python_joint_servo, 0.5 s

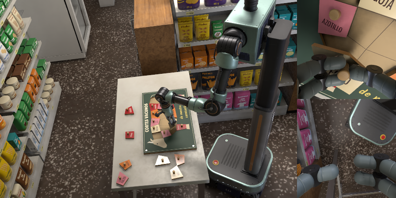R joints -35 3 122 5 -89 -119, 218 -237 898, -4 4 -100, -51 86 6, 18, tips 0 -18 129, 12 17 131, -12 17 130. L joints -3 21 91 21 -96 146, 367 359 885, -14 -1 -99, 82 -56 -11, 2, tips 0 10 130, 12 -9 131, -12 -8 131. Torso joints 908. Base. Camera -312 1436 2375, 43 -57 -70, -86 -50 -12
right.servo_j([-0.605, 0.054, 2.127, 0.089, -1.559, -2.076])
right.gripper.move(0.018)
right.move_thumb(0.000, -0.018, 0.129)
right.move_index(0.012, 0.017, 0.131)
right.move_middle(-0.012, 0.017, 0.130)
left.servo_j([-0.047, 0.362, 1.584, 0.373, -1.680, 2.555])
left.gripper.move(0.002)
left.move_thumb(0.000, 0.010, 0.130)
left.move_index(0.012, -0.009, 0.131)
left.move_middle(-0.012, -0.008, 0.131)
torso.move(0.908)
base.move(0.000, 0.000, 0.000)

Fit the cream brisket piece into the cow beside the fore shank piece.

right.move_index(0.012, 0.017, 0.130)
left.servo_j([-0.019, 0.360, 1.477, 0.362, -1.626, 2.645])
left.gripper.move(0.000)
left.move_thumb(0.000, 0.009, 0.128)
left.move_index(0.012, -0.006, 0.129)
left.move_middle(-0.012, -0.007, 0.130)
